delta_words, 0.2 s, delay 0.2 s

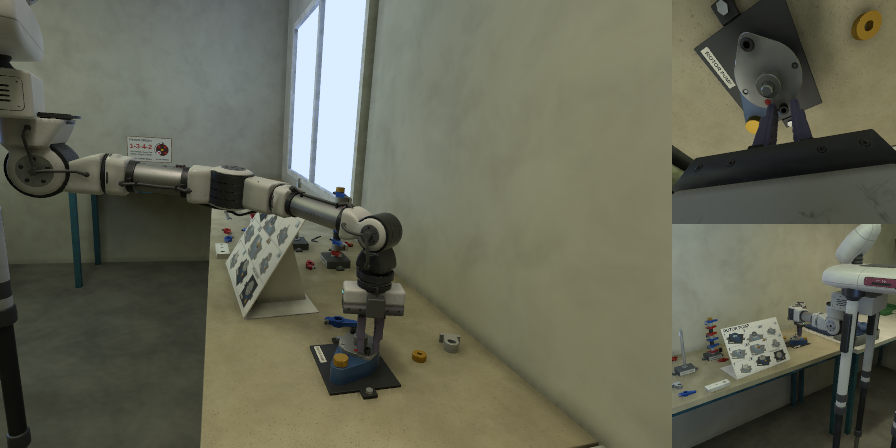R 90 390 696, 0 100 0, 100 0 5, 19. Base. Camera 456, 2 22 98, 100 -7 0

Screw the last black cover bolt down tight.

R right 0 ccw 20 B500500500
